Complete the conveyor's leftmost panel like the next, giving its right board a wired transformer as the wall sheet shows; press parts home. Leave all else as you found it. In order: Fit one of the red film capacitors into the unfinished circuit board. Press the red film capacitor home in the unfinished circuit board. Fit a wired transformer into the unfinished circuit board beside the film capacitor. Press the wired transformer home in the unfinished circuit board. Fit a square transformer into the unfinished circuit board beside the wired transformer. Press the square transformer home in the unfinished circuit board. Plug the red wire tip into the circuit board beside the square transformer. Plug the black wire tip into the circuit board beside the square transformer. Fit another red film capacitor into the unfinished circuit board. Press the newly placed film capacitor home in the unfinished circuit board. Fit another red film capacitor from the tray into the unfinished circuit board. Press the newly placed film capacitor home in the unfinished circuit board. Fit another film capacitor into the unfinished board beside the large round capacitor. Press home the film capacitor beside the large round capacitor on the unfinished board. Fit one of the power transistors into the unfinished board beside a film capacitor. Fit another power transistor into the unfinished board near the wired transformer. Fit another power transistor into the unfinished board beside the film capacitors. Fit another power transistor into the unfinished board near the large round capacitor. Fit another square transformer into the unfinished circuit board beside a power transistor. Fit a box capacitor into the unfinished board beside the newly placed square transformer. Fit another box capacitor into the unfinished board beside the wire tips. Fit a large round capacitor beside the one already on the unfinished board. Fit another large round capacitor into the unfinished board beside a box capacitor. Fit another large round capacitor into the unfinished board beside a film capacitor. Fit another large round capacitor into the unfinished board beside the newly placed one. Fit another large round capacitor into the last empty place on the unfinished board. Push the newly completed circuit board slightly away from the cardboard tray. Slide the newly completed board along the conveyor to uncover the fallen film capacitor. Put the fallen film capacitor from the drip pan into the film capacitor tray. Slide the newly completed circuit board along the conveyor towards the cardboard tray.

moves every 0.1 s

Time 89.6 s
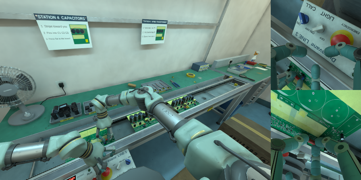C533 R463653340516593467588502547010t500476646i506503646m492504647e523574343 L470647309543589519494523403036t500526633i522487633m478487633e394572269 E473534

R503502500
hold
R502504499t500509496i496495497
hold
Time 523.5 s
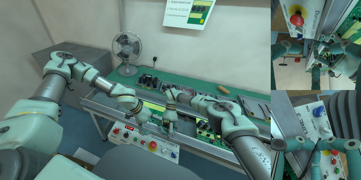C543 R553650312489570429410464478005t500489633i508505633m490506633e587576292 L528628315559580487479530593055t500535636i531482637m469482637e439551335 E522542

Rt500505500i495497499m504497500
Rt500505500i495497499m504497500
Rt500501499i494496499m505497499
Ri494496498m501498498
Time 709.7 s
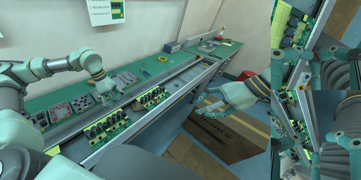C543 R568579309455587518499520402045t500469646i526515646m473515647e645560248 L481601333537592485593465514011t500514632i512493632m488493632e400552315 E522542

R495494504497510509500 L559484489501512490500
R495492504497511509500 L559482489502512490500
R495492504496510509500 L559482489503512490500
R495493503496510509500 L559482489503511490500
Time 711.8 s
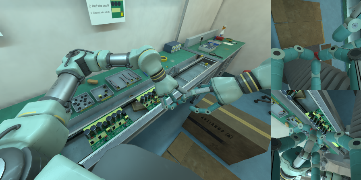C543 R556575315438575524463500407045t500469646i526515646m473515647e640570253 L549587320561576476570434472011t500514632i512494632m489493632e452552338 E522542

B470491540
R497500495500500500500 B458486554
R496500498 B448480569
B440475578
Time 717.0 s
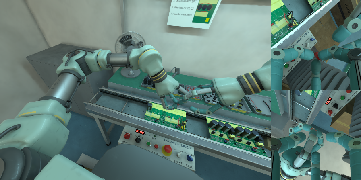C543 R556575314438575525463500407045t500469646i526515646m473515647e641570252 L550586319561575476570434472011t500514632i512494632m488494632e453551337 E522542

hold
B500501501
B499502503
B499503505
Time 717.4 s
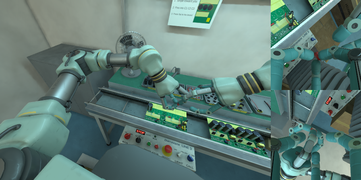C543 R556575314438575525463500407045t500469646i526515646m473515647e641570252 L549586319561576476570434472011t500514632i512494632m488494632e453551338 E522542

B500503506
B500504507
B499504508
B499504508
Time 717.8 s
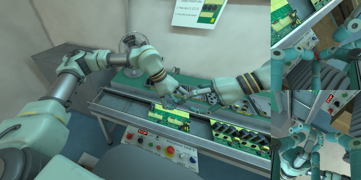C543 R556575314438575525463500407045t500469646i526515646m473515647e641570252 L549586319561575476570434472011t500514632i512494632m488494632e453551337 E522542

B500504508
B500505508
B499505508
B499504507
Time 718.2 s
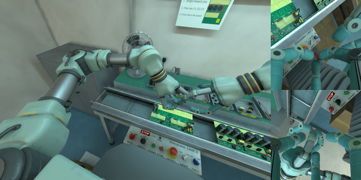C543 R556575314438575525463500407045t500469646i526515646m473515647e641570252 L549586319561575476570434472011t500514632i512494632m488494632e453551337 E522542

B500503506
B500502505
R502501497500500500500 L502501497 B500500499
hold
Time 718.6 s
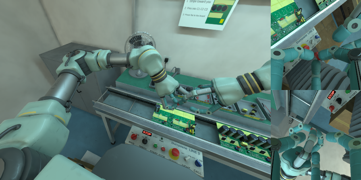C543 R556575314438575525463500407045t500469646i526515646m473515647e641570252 L550586319561575476570434472011t500514632i512494632m488494632e453551337 E522542

hold
hold
R502501500
hold
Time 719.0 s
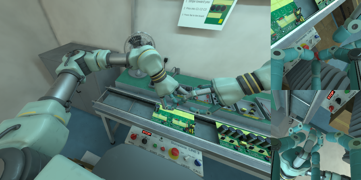C543 R556574314439575525463500407045t500469646i526515646m473515647e641570252 L549586318561575476570434472011t500514632i512494632m488494632e453551338 E522542

L503501499
hold
hold
hold
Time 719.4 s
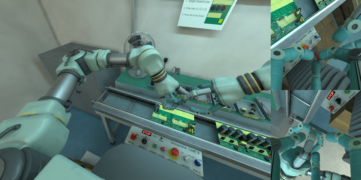C543 R556574314439575525463500407045t500469646i526515646m473515647e641570252 L549586318561575476570434472011t500514632i512494632m488494632e453551337 E522542

R501500497500500500500 L501500497
hold
Li498503498m501503499
hold
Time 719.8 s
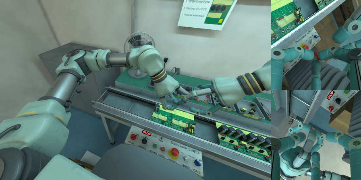C543 R556574313439576525463501407045t500469646i526515646m473515647e641569252 L549586318561575476570434472011t500514632i512494632m488494632e453551337 E522542

hold
hold
B500499498
B500497494
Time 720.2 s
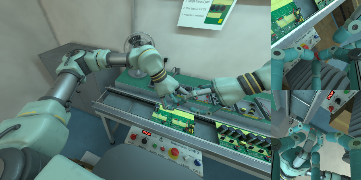C543 R556574313439576525463501407045t500469646i526515646m473515647e641569252 L549586318561575476570434472011t500514632i512494632m488494632e453551337 E522542

B501495491
B501495491
R503502498500500500500 L503502498 B500501501
R503515506 L504515506
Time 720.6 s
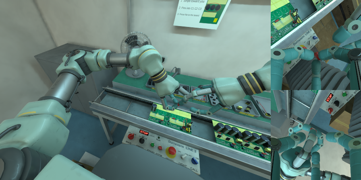C543 R555575313439575525463501407045t500469646i526515646m473515647e640570252 L549586318561576476570435472011t500514632i512494632m488494632e452551338 E522542

R502529516 L502530516
R507542523 L506543523
R515546524 L514546524
R517547524 L516546523
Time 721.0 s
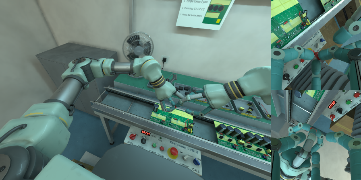C543 R559589321440576525463501407045t500469646i526515646m473515647e640576251 L553601326561575475570434472011t500514632i512494632m488494632e455559337 E522542

R514546524 L513545523
R510545524 L510545523
R508545524 L508545524
R510545525 L509545524
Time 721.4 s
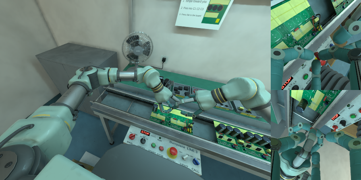C543 R562605331440576525463501407045t500469646i526515646m473515647e637583253 L556617336561575475570434472011t500514632i512494632m488494632e458568337 E522542

R512545525 L510545524
R512545524 L512545523
R511544523 L511544523
R509538520 L509537519
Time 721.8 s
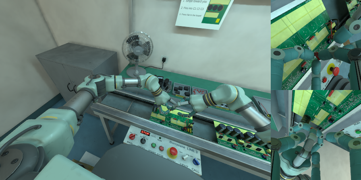C543 R566621340439576525463500407045t500469646i526515646m473515647e632589256 L559633345561575475570434472011t500514632i512494632m488494632e463578335 E522542

R507529515 L507529515
R505518508 L504517508
hold
hold
